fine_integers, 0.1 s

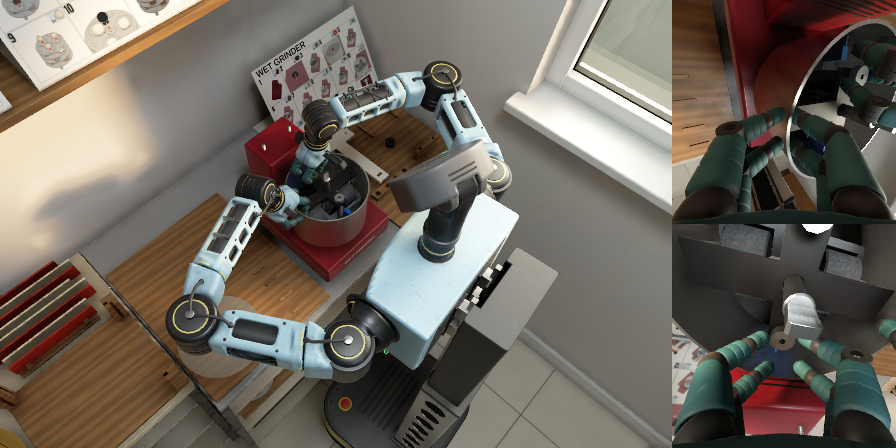R 476 -122 222, 19 2 -98, -8 100 0, 28, tips 18 -22 130, 19 22 130, -19 18 130, -19 -19 130. L 422 -12 213, -4 -46 -88, -8 -88 47, 0, tips 19 8 131, 19 -6 130, -19 -7 130, -19 7 130. Base. Camera -90 482 1311, 32 -41 -85, -78 -63 1
47640,-12166,22238,-1238,29500,124,2793,1838,-2191,13045,1857,2221,13050,-1857,1837,12977,-1857,-1859,12972,42245,-1185,21256,26541,-1177,-242,0,1893,769,13087,1857,-611,13028,-1857,-679,13018,-1857,710,13025,0,0,0

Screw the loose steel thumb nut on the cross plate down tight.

47374,-11355,22282,-8358,28395,806,1993,1838,-1790,13045,1857,1774,13047,-1857,1573,13080,-1857,-1577,13074,42237,-1189,21423,26475,-1134,-239,0,1929,-1234,11978,1757,2039,11377,-1957,1949,11411,-1957,-2270,10834,-2,4,1
